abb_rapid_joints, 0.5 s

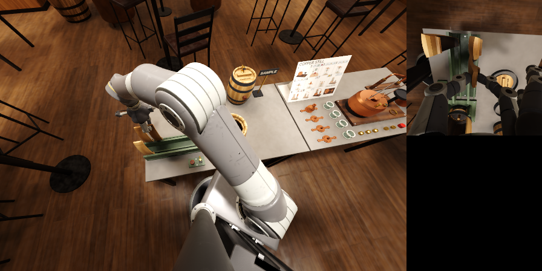R joints -76 42 5 82 -22 65 25, 178 627 254, 0 0 -100, 78 62 0, 9, tips 0 -18 175, 30 114 166, 0 14 177, -30 113 166. Torso joints 831. Base. Camera -7 186 917, 37 20 -91, 47 -88 0
MoveAbsJ [-76.1,42.0,4.8,82.1,-21.6,65.4,25.4], vmax, fine, tool0;
g_MoveTo 8.9;
Set_thumb [0.0,-17.8,175.1];
Set_index [30.3,113.9,165.7];
Set_middle [0.0,14.3,177.2];
Set_ring [-30.3,113.4,165.8];
Set_torso [830.6];
Set_base [0.0,0.0,0.0];

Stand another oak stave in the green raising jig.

MoveAbsJ [-75.7,34.8,4.1,82.4,-23.6,74.0,23.8], vmax, fine, tool0;
g_MoveTo 0.0;
Set_thumb [0.0,-3.4,169.4];
Set_index [30.3,99.5,174.6];
Set_middle [0.0,-7.5,167.4];
Set_ring [-30.3,98.2,175.3];
Set_base [-0.2,0.0,0.0];
